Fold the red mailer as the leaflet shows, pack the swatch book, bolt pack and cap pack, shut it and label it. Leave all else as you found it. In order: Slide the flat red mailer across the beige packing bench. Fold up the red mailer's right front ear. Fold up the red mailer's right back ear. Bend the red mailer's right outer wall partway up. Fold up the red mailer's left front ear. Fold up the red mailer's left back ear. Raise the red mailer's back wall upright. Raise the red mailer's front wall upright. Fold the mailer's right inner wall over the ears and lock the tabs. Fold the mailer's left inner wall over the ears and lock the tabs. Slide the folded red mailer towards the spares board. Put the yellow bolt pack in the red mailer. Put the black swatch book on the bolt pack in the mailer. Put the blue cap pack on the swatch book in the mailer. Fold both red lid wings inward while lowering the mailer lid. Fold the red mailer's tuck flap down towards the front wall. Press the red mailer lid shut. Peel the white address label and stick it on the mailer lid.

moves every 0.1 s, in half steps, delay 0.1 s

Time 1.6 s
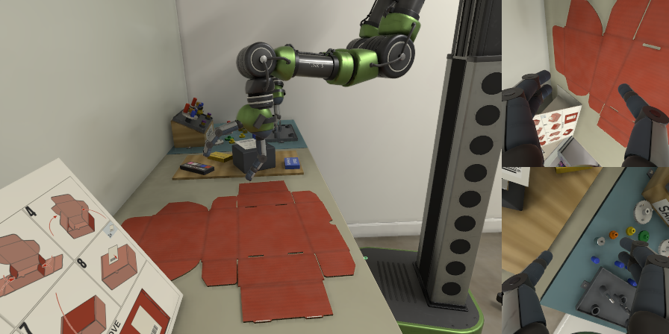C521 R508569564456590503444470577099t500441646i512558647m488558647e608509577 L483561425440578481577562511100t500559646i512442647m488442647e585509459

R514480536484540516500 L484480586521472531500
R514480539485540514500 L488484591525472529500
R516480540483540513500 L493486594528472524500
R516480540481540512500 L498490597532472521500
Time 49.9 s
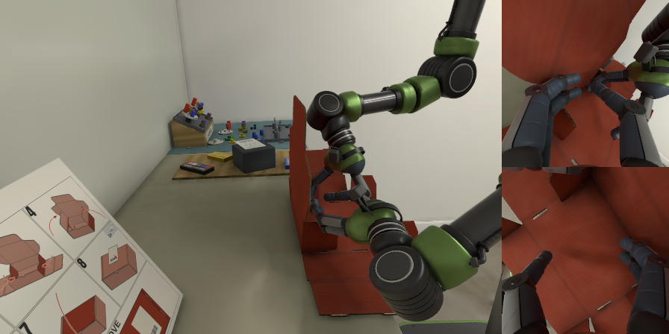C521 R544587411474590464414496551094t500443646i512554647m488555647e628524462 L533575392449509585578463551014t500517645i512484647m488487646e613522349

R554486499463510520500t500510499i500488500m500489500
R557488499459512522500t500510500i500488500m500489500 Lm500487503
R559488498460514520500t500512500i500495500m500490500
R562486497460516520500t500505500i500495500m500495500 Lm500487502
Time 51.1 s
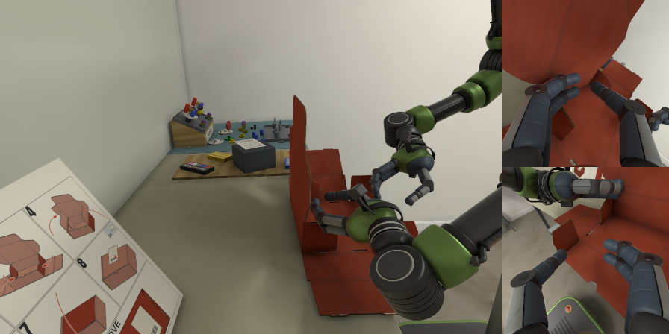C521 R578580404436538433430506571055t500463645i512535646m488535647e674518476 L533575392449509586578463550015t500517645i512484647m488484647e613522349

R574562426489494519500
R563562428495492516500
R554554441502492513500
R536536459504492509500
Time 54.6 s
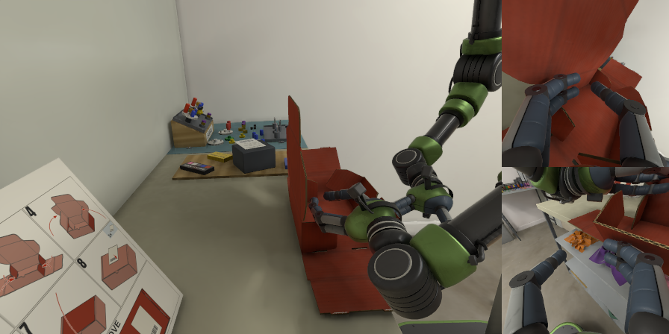C521 R574590387436526428425501566055t500463645i512534646m488536647e656524474 L533575392449509586578463550015t500517645i512484647m488484646e613522349

R459484499i500503500
R469492501i500504501
R482498499i500505501
Ri500506501
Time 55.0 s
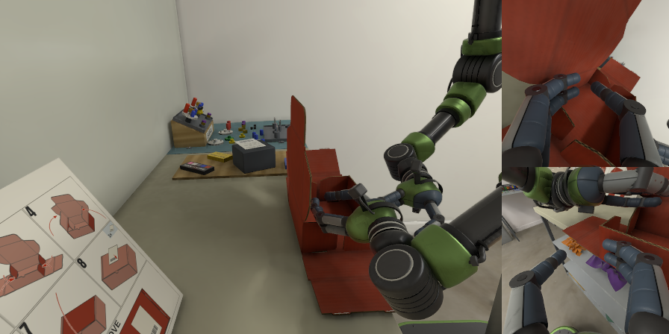C521 R569587387436526428425500566054t500463645i512533646m488536647e654524472 L533575392449509586578463550015t500517645i512484647m488484646e613522349

Ri500507501
hold
Ri500508501 Lm500488503
Ri500508501
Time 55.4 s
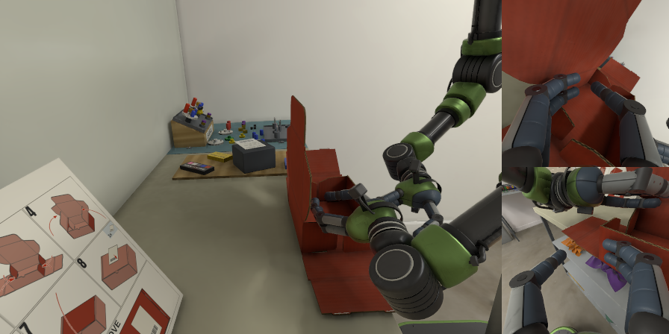C521 R569587387436526428425500566055t500463645i512533646m488536647e654524472 L533575392449509586578463550015t500517645i512484647m488484646e613522349

Ri500509501
L507518504500500500500
Ri500509500 L509520505494502515500
L512524507486502527500
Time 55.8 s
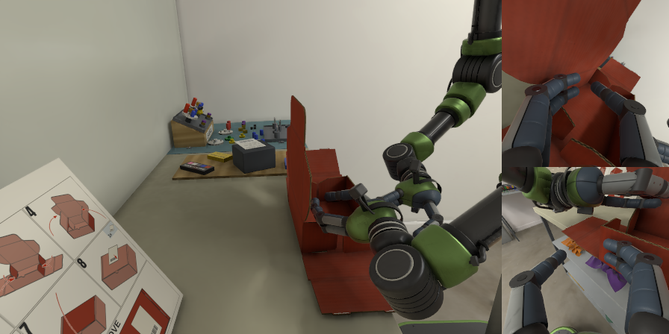C521 R569587386436526428425500566055t500463645i512534647m488536647e654524472 L534575392449509585579465551016t500517645i512484647m488484647e613522349

Ri500509500 L512526507482502534500
L512526507481502535500m500489501
L512526507480502537500
Ri500508501 L509526505480502537500m500491501
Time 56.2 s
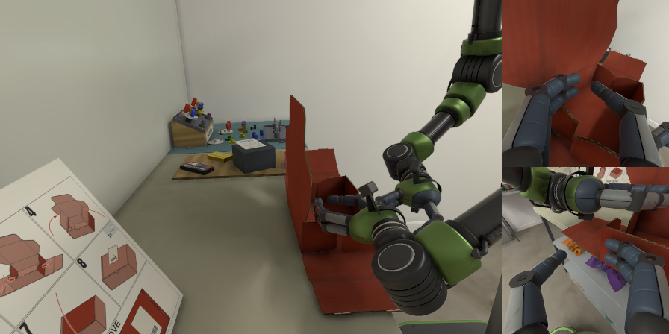C521 R569587387436526428425500566056t500463645i512537646m488536647e654524472 L535577394448507585585492553017t500517645i512484647m488481648e617523350

L508524502480502537500m500493501
R502506513 L506520501484502530500m500496500
R511516537i500504500 L504516500492500518500m500499500
R520528568i500503500 Lm500501500
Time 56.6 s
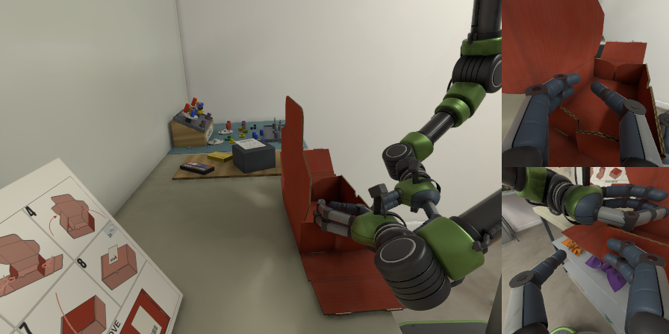C521 R569588388436526428425500566059t500463645i512541647m488536647e655524472 L536579394447506585584514552019t500517645i512484647m488476648e619523351

R526536597500498500500i500498500 L503510502501500503500t500498499i500502499m500504498
R525536619i500495500 L503510502500500504500t500495498i500504498m500508497
R519534630i500494500 Lt500493497i500506498m500509497
R512530633502500501500 L502508504500500507500t500494498m500508498
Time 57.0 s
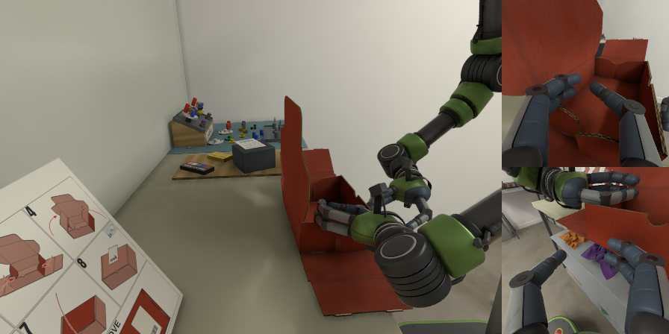C521 R573593406437525427424500566057t500463645i512538647m488536647e660523467 L536579394447507584584516552011t500512644i512487645m488481646e620523351

R508528635 L502508504499502509500t500496499
R503524637503500502500
R496520637505502503500 Lt500501501i500499501m500502500
R487510636509504508500 L501508503503500507500t500503501i500498501m500501500
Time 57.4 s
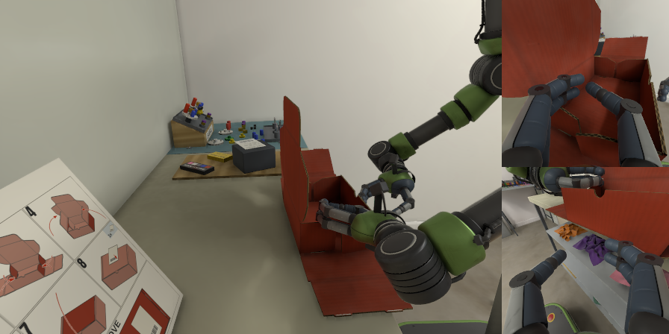C521 R574597429436525427424498565056t500463645i512536647m488536647e655524459 L536579394447508585584518551005t500509643i512490645m488485645e621524351

R476500635515508514500 Lt500504502i500497501m500500501
R466486631519512518500 Lt500504502i500497501m500499501
R457474628526514523500 Lt500503501
R456462618529514526500 Lt500503500i500498500
